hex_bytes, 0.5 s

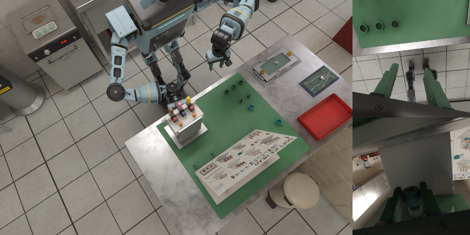R -23 1083 411, 33 0 -94, 94 1 33, 31. L 152 964 676, 0 100 1, -97 0 -25, 45. Base. Camera 1180, -6 93 38, 100 6 0

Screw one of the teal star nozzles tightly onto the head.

7727FF82780180781CFFF800800800800800800968800800800
